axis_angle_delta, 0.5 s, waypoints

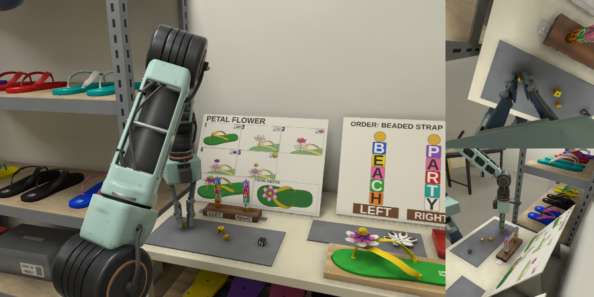R 485 176 25, 0 0 -100, 74 -67 0, 15. Base. Camera -305 -390 502, 84 47 -27, 48 -88 -3

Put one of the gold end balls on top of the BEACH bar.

position: 0.5 -0.3 4.3; rotation: 0.01 -0.01 1.00 8.2; gripper: 0.8
